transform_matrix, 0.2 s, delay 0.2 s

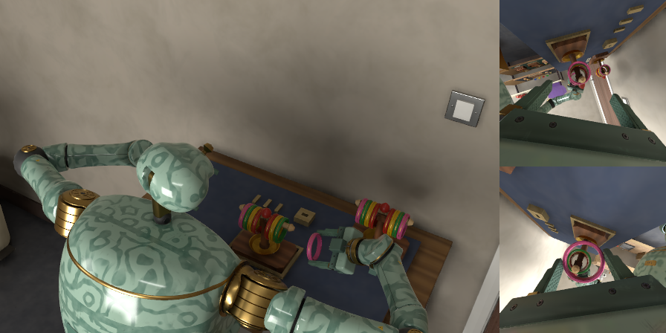R 448 -226 975, 17 84 -51, -83 -16 -53, 75. L 438 127 1028, 21 -91 -37, 86 -1 50, 108. Base. Camera -607 -587 2085, 70 38 -61, 50 -86 3
right matrix: 0.529 -0.832 0.166 0.448 -0.514 -0.160 0.843 -0.226 -0.675 -0.531 -0.513 0.975; gripper: 0.075
left matrix: 0.458 0.864 0.207 0.438 0.422 -0.007 -0.907 0.127 -0.782 0.503 -0.368 1.028; gripper: 0.108
base: 0.000 0.000 0.000

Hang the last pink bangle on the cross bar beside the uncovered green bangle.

right matrix: 0.459 -0.865 0.202 0.453 -0.374 0.018 0.927 -0.181 -0.806 -0.501 -0.315 0.987; gripper: 0.071
left matrix: 0.459 0.864 0.206 0.435 0.420 -0.007 -0.907 0.137 -0.783 0.503 -0.367 1.034
